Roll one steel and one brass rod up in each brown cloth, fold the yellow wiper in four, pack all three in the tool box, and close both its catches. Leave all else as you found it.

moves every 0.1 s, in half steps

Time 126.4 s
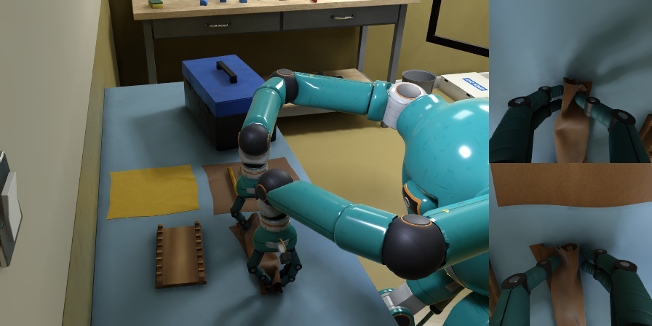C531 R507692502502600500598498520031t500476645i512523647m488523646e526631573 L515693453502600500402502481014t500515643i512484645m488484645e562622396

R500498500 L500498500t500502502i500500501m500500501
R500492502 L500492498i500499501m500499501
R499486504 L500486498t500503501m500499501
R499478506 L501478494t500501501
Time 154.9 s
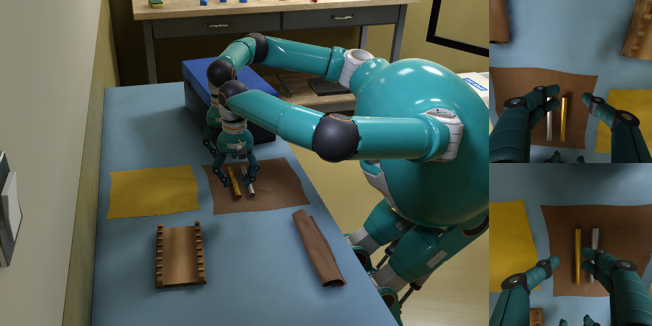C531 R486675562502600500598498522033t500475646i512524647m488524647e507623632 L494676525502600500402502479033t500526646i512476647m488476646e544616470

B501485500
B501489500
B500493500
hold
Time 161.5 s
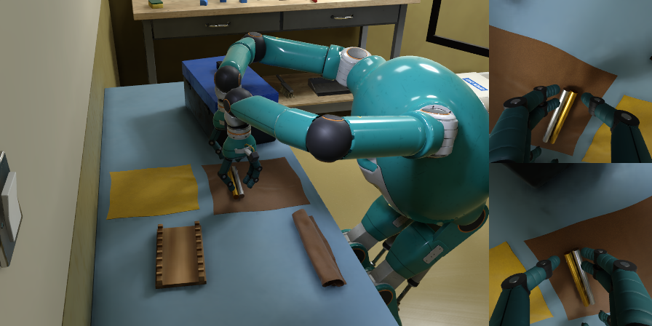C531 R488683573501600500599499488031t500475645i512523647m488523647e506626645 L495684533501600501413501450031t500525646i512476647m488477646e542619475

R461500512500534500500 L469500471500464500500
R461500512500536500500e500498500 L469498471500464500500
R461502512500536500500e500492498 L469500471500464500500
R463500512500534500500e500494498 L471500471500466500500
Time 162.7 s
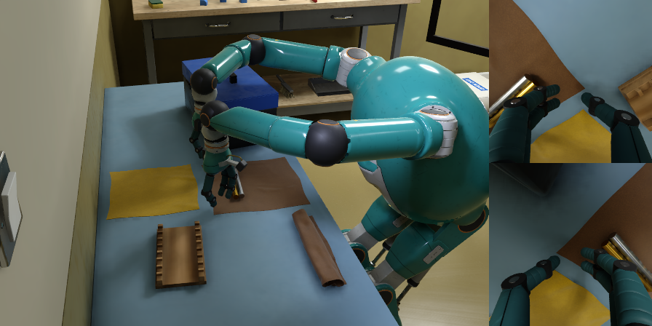C531 R473686577501600499583498445031t500475645i512523647m488523647e506628644 L483688523501600501445502417031t500525646i512476647m488477646e541622476

hold
R500504498 L500502500
R502508498 L502506500
R502512498 L502512502
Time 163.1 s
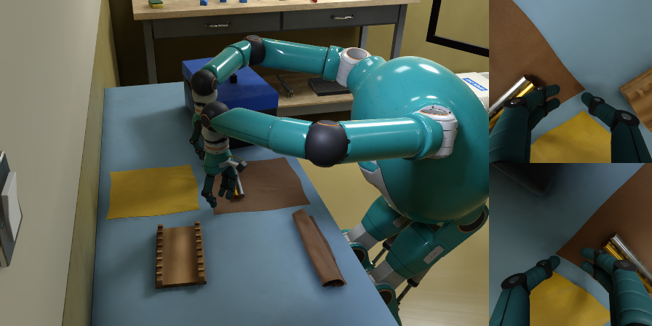C531 R473688577502600499583498445031t500475645i512523647m488523647e506628644 L483689523501600501445502417031t500525646i512476647m488477646e541622476

R502514498 L502516502
R502516498 L502518502e500502500
R502518498 L502518502e500500502
R502516498 L500516502
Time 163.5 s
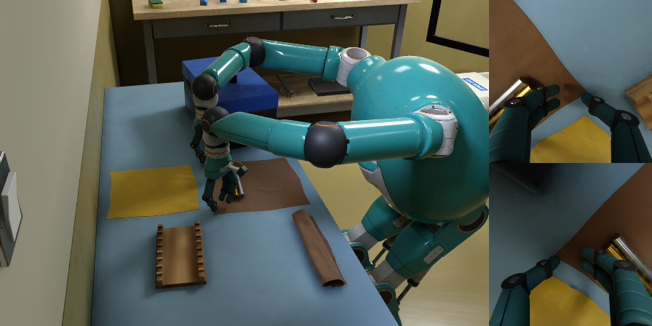C531 R473691576502600499583498445031t500475645i512523647m488523647e506629644 L483693524501600501445502417031t500525646i512476647m488477646e540623476

R502516500 L502514502
R500508498 L500508502
R500508500 L500508502
R500504500 L500504500
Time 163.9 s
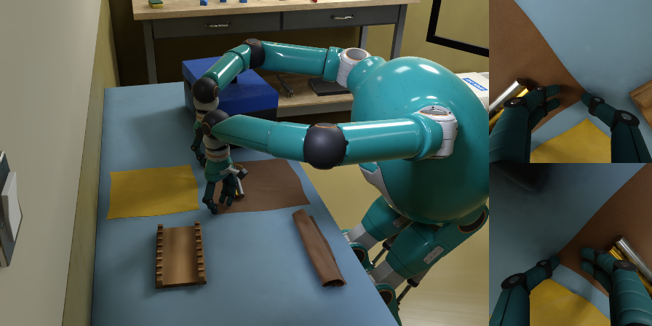C531 R474693576501600499583498445031t500475645i512523647m488523647e505631644 L483694524501600501445501417031t500525646i512476647m488477646e540624476

Rm500501500
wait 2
R502504498t500505500i500494500m500495500 L502502502t500494500i500505500m500505500
R505504497
R505504497m500495500 L503504505i500505500
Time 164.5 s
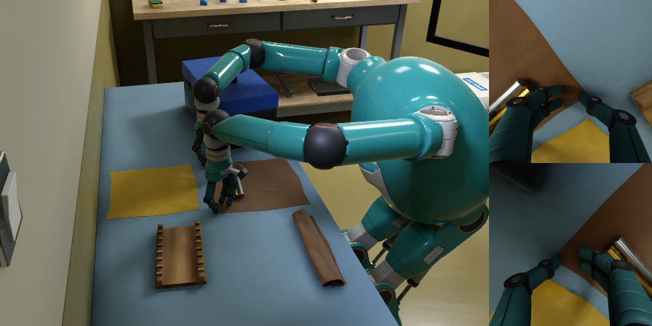C531 R474693576501600499583498445025t500478645i512520647m488520647e505631643 L483694524501600501445501417025t500521646i512479647m488480646e540624476

R502504498t500504500i500494500m500494500 L503504505t500494500i500505500m500505500
R502504498t500504500i500494500m500495500 L503502505t500495500i500505500m500505500
R505504497t500504500i500494500m500494500 L503502505t500495500i500505500
R505504497t500504501i500494500m500494500 L503504507t500495500i500505500m500505500
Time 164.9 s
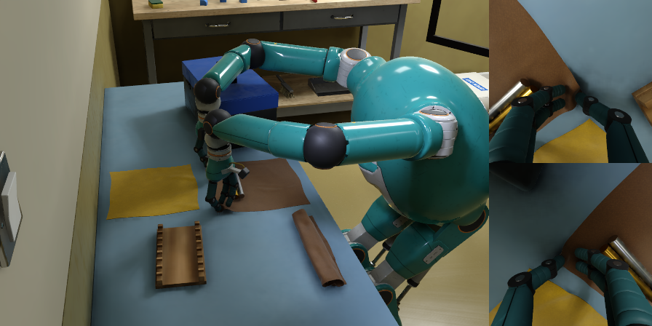C531 R475693575501600499583498445014t500483645i512514647m488514647e505631643 L484694525501600501445501417013t500515646i512485647m488485646e540624476

R502504498t500504501i500494500m500494500 L503504507t500495500i500505500m500505500
R502504498t500505500i500494500m500494500 L503502505t500495500i500505500m500505500
R504504499t500506500i500494500m500494500 L503502505t500495500i500505500m500505500
R505504497t500506499i500493499m500494499 L503504505t500495500i500506500m500505500
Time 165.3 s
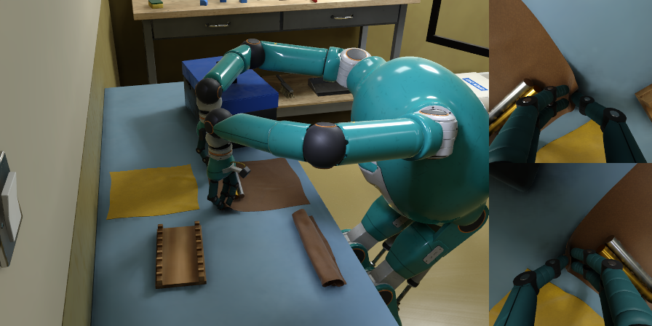C531 R476692575501600499583498445002t500489646i512508647m488507647e505631643 L485694526501600501445501417002t500509646i512490647m488491647e540623476

R502504498t500505500i500493500m500494500 L503504505t500495500i500506500m500505500
Rt500505500i500493500m500494500 Lt500495500i500506500m500505500
Rt500505500i500494499m500495500 Lt500495500i500506500m500505500
Rt500506500i500499499 Lt500494499i500506499m500506499
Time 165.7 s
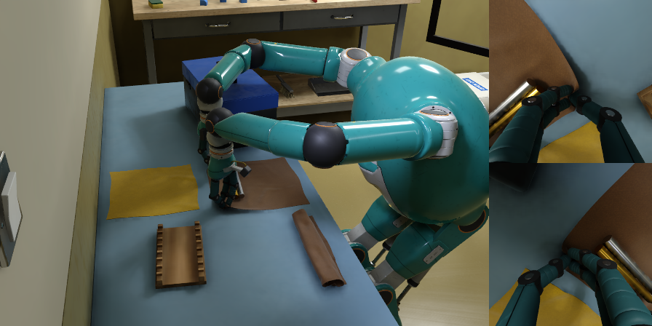C531 R476692574501600499583498445000t500492647i512504648m488504648e505631643 L485694527501600501445502417000t500507647i512494648m488494648e540623477

Rt500507497i500493497m500493497 Lt500493497i500506498m500506498
Rt500516491i500486493m500485492 Lt500482491i500514493m500514493
Rt500525485i500479489m500477488 Lt500474484i500521488m500521488
Rt500527483i500480489m500476487 Lt500472482i500523487m500523487
R500504502500500500500t500525484
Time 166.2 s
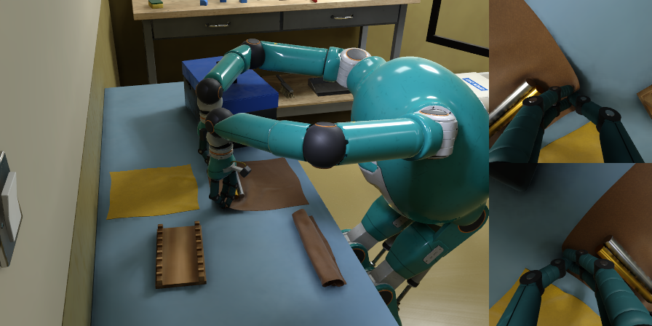C531 R476692574501600499583498445000t500496645i512497645m488503647e505631643 L485694527501600501445502417000t500505646i512496647m488495647e540623477

hold
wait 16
R500502502 L500502500
R500500502 L500498500
R502494502502500500500 L502492500
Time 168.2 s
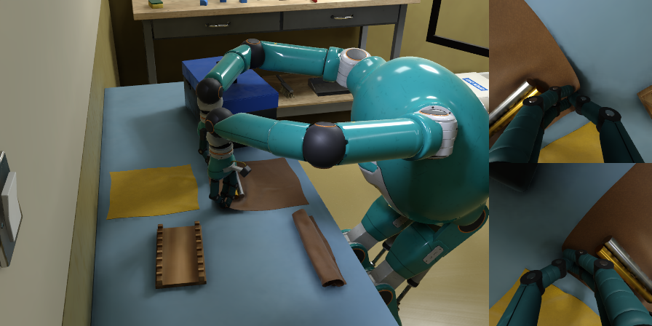C531 R477692574501600499584498445000t500497644i512497645m488503647e505631643 L485694527501600501445502417000t500505646i512496647m488495647e540623477

R504488501 L504488501500500502500
R504484501502500502500 L504484501498498502500
R506484501 L506484501498498502500
R508484502502500502500 L510486502498500502500
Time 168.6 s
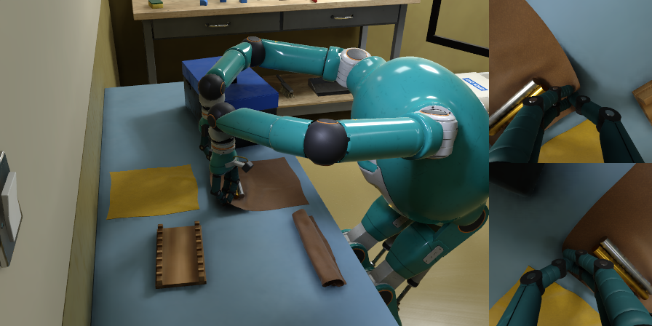C531 R478689575500600500583500445000t500497644i512497645m488503648e506629644 L486690527500600500445500416000t500505646i512496647m488495647e540621476

R510486500501500504500 L512486501498500502500
R512488501503500505500 L512486501496500501500
R514488503503500505500 L514488503495500503500
R514488503503500503500 L514490503495500503500
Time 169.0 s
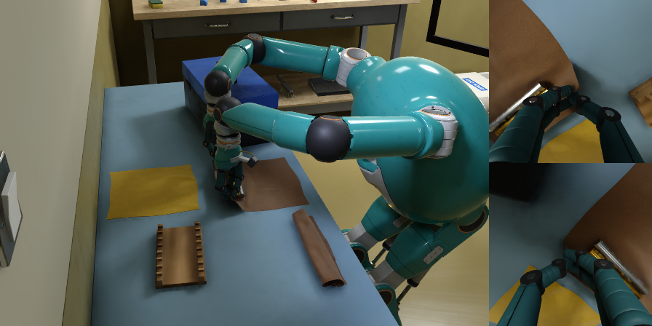C531 R480686575496600502583504445000t500497644i512497645m488503648e506627645 L489688528498600497445496416000t500505646i512496647m488495647e542619475

R514490503503500503500e503486505 L514490503495500503500
R512492503e503486505 L512492503
R510494502502500502500 L510494502498500502500
R506496499502500502500 L506496501
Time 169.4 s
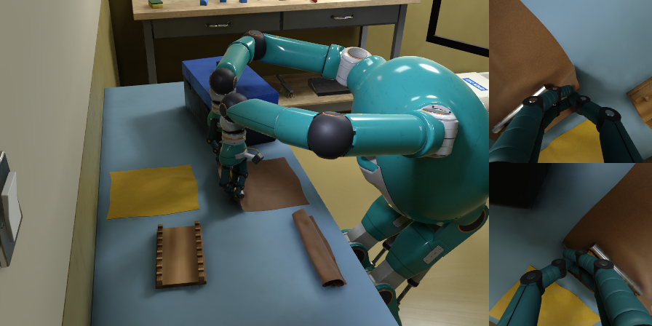C531 R483685576495600503583506445000t500497644i512497645m488503648e506625645 L491686528496600495445493416000t500505646i512496647m488495647e542617475

hold
R502498500 L502498500
hold
hold
hold
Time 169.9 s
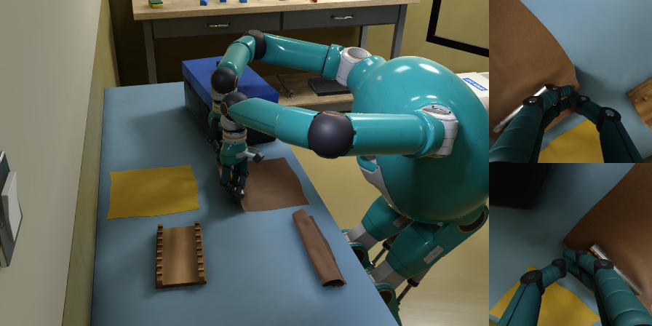C531 R483684576494600504583507445000t500497644i512497645m488503648e507624645 L491686528496600495446493416000t500505646i512496647m488495647e543617475

hold
hold
hold
hold
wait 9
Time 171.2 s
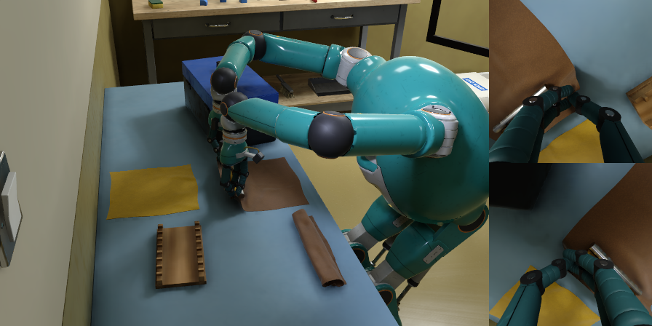C531 R483684576494600504583507445000t500497644i512497645m488503648e507624645 L491686528496600495446494416000t500505646i512496647m488495647e543617475

hold
hold
hold
hold
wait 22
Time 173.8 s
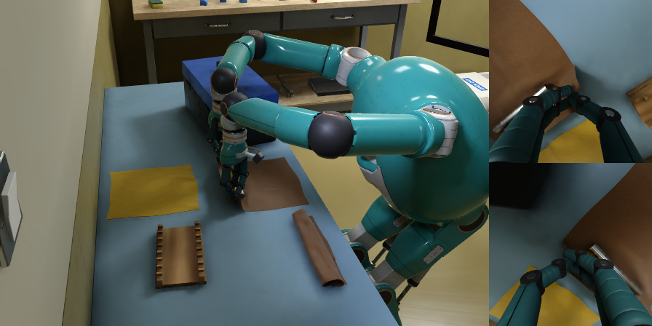C531 R483684576494600504583507445000t500497644i512497645m488503648e507624645 L491686528496600495446494416000t500505646i512496647m488495647e543617475

hold
hold
hold
hold
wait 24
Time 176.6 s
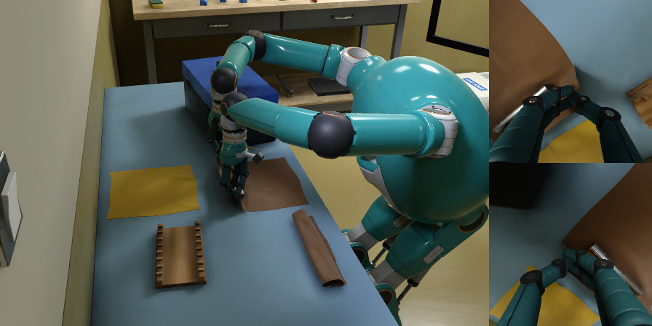C531 R483684576494600504583507445000t500497644i512497645m488503648e507624645 L491686528496600495446494416000t500505646i512496647m488495647e543617475

hold
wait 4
R502500500499500504500 L502500500499502504500
R506500501499498506500 L506500501499502506500
R510500502496496509500 L510500502498502510500
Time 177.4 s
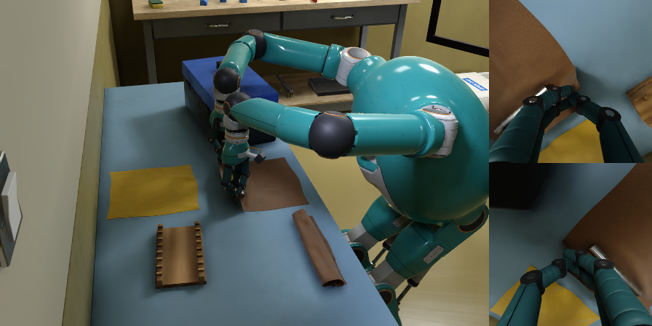C531 R484684576491600503584509446000t500497644i512497645m488503648e507624646 L492686528493600494445491417000t500505646i512496647m488495647e543616474

R512500503495496513500 L512500501499502514500
R515500505493496515500 L516500501501504516500
R518498504492496517500 L518500502500506518500
R517498506492496519500 L520500504500506520500
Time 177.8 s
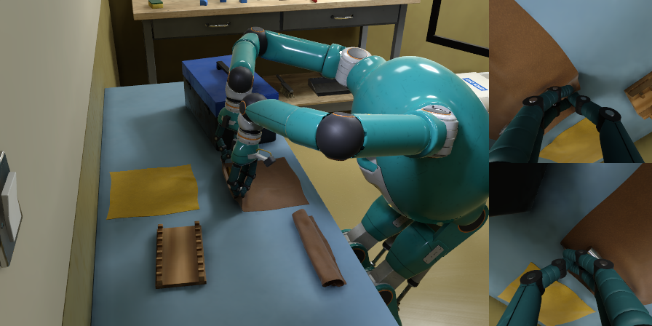C531 R487684577479598497584516448000t500497644i512497645m488503648e508624651 L495686529480598494444484419000t500505646i512496647m488495647e546615470

R518500504494494519500 L520500504498506520500
R518504504496494520500 L518504502496504520500
R516508503496496520500 L516508501496504520500
R513510505498496520500 L514510501496504520500
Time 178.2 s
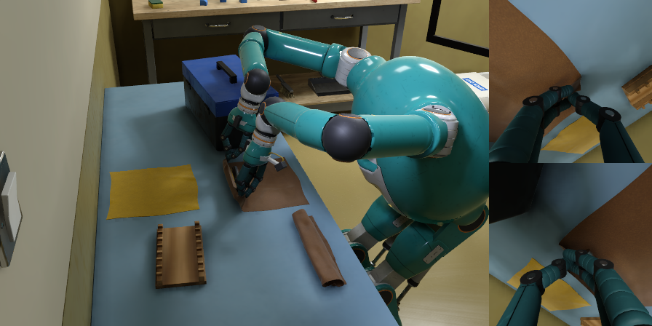C531 R490685577465594493582527450000t500497644i512497645m488503648e509624656 L499686529465593493444473422000t500505646i512496647m488495647e549614467

R513510505498494520500 L514510501494504519500
R514508503498496520500 L514510501492504519500
R514508503498496518500 L512508503494504517500
R510508502501496515500 L510506502495504513500e500496500
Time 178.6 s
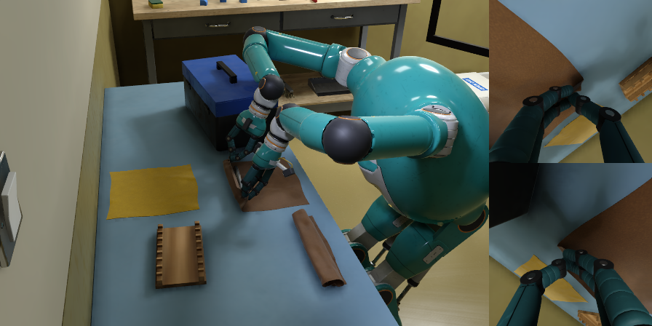C531 R492687578454588490580536452000t500497644i512497645m488503648e510625657 L501688530454588490446464424000t500505646i512496647m488495647e549615466

R508506502499498512500e498500498 L508506500496504511500
R506502501498498508500e502496502 L506504501496502507500
R504502501499498506500 L504502501499500504500
L502500500500500502500
